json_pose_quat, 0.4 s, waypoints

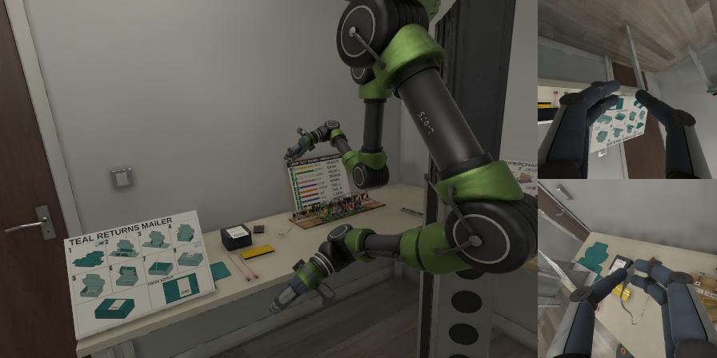R 456 -427 395, 82 6 -58, -18 -92 -35, 5, tips 0 -9 145, 12 17 147, -12 11 145. L 322 232 123, 69 6 -72, 17 96 24, 21, tips 0 20 145, 12 -18 146, -12 -19 147. Base. Camera 104 816 604, 33 -91 -23, -94 -32 -9
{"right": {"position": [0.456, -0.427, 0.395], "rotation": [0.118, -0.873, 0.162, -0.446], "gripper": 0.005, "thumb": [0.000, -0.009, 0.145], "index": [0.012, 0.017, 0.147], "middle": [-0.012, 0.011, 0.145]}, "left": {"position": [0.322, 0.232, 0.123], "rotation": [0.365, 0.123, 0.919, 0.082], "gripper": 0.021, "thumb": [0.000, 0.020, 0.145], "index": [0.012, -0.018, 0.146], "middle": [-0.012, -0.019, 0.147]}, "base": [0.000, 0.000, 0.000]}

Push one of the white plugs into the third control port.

{"right": {"position": [0.420, -0.466, 0.343], "rotation": [0.133, -0.853, 0.399, -0.308], "gripper": 0.000, "thumb": [0.000, 0.002, 0.141], "middle": [-0.012, -0.009, 0.135]}, "left": {"rotation": [0.366, 0.123, 0.919, 0.082]}}
